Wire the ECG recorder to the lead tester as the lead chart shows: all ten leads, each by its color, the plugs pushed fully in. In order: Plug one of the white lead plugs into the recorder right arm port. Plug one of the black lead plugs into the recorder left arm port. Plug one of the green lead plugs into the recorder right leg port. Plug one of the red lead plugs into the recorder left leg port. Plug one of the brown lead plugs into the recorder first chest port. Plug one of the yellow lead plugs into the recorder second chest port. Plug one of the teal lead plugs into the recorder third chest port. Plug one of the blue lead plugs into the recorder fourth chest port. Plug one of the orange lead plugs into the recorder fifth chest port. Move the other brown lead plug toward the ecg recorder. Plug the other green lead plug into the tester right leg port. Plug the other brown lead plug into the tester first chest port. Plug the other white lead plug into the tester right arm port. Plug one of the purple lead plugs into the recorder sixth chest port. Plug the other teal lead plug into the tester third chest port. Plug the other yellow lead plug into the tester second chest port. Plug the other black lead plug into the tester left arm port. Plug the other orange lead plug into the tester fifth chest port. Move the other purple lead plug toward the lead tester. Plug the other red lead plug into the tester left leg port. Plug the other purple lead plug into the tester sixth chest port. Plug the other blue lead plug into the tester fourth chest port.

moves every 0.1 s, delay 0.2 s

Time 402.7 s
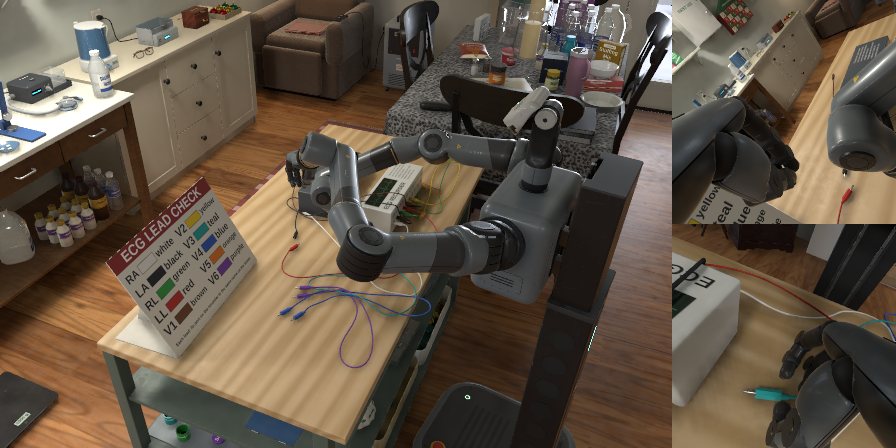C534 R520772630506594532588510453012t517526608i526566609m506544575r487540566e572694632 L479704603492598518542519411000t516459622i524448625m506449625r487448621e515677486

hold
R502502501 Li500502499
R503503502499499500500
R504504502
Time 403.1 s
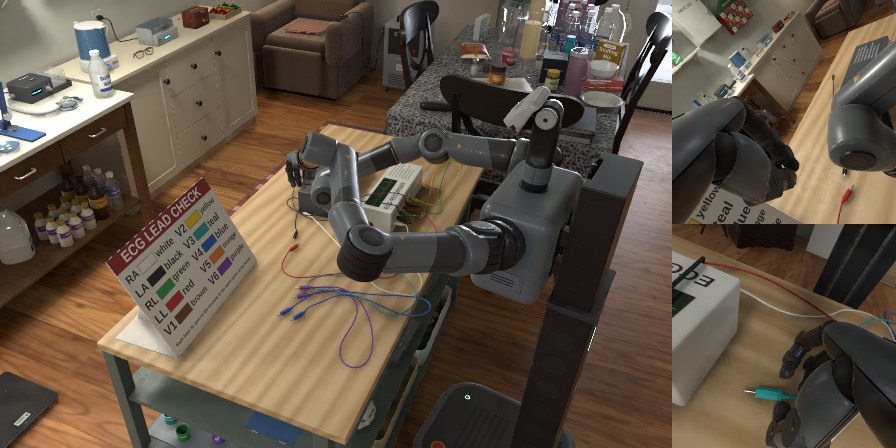C534 R520772630506594532588511453012t517526608i526566609m506544575r487540566e572694632 L479704603492598518542519411000t516459622i524448625m506449625r487448621e515677486

R503504502
R502505501
R501505500
R500506499
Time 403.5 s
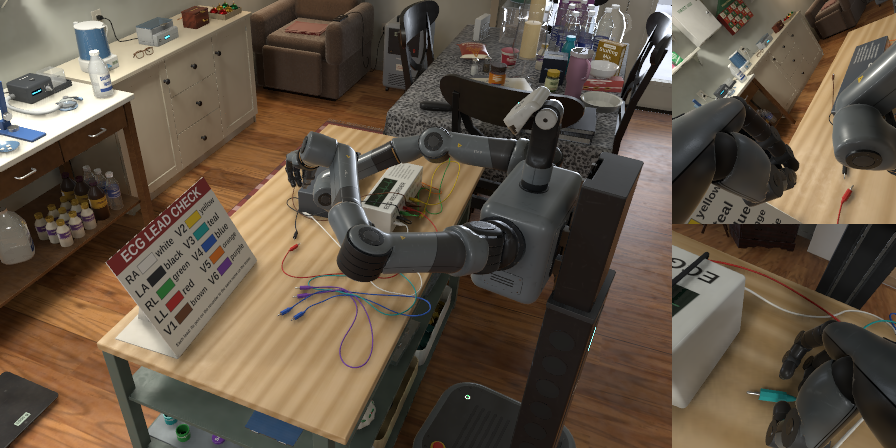C534 R521774630505595531588510454012t517526608i526566609m506544575r487540566e572693634 L479704603492598518542519411000t516459622i524448625m506449625r487448621e515677486

R500506500
R500506500
R500505500
R501505500
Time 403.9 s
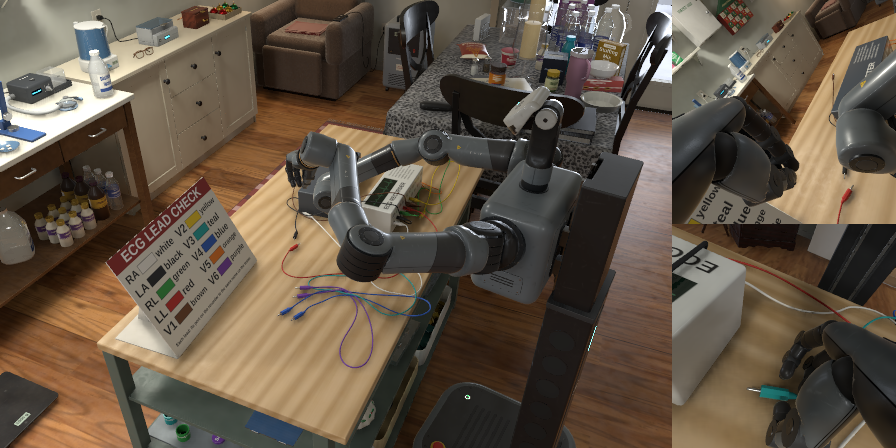C534 R521776630505595532588510454012t517526608i526566609m506544575r487540566e572695633 L479704603492598518542519411000t516459622i524448625m506449625r487448621e515677486

R501505500500499500500
R500500500500500500500
hold
Ri500501501
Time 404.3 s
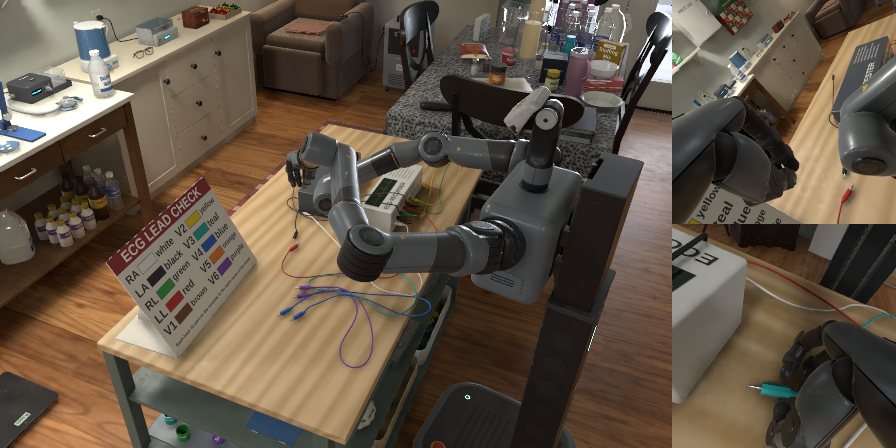C534 R522778630505595532588510454011t517526608i526565608m506544575r487540566e572697633 L479704603492598518542519411000t516459622i524448625m506449625r487448621e515677486

hold
hold
hold
Rt500502500i500499500
R500500500501499500500t500505500i499495500
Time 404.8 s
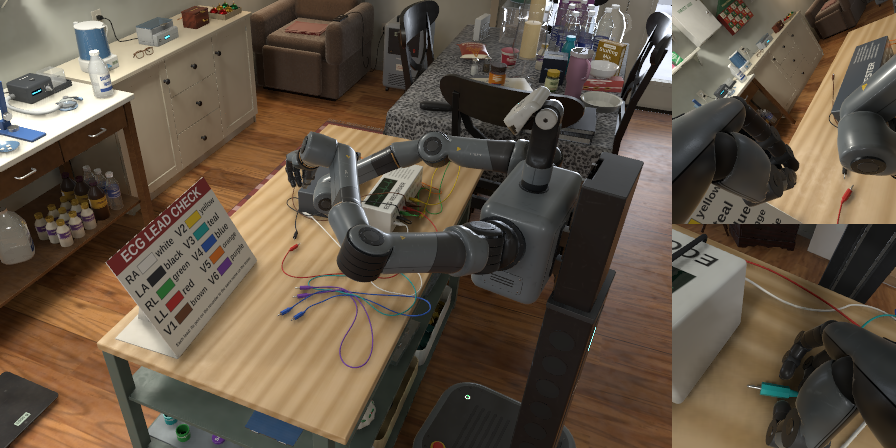C534 R521778630506595531588510454011t517527608i526566609m506544575r487540566e572697633 L479704603492598518542519411000t516459622i524448625m506449625r487448621e515677486

hold
Ri499495500
Ri499495500
Rt500501500i499495500
Rt500502500i499495500
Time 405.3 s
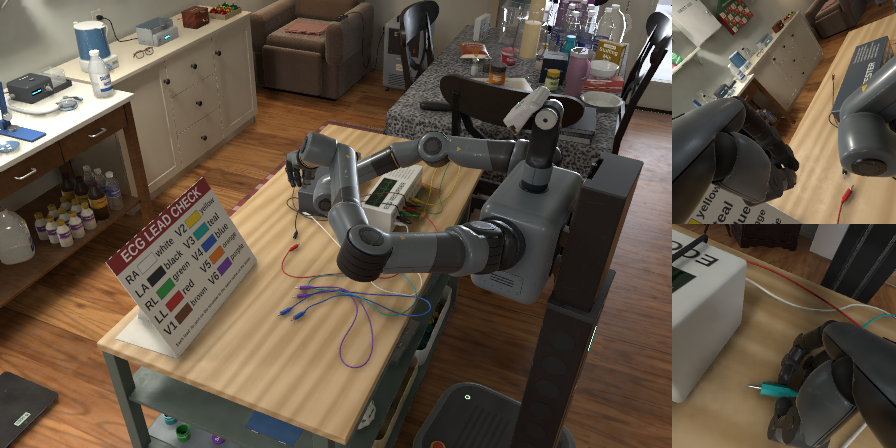C534 R521778630505594532588511455005t517531608i525561609m506544575r487540566e572696633 L479704603492598518542519411000t516459622i524448625m506449625r487448621e515677486

Rt500503500i499495500
R500501500t500502499i500498499
Rt501509496i499492495m500500498r500500498
Rt502516492i499486490m500500497r500500497
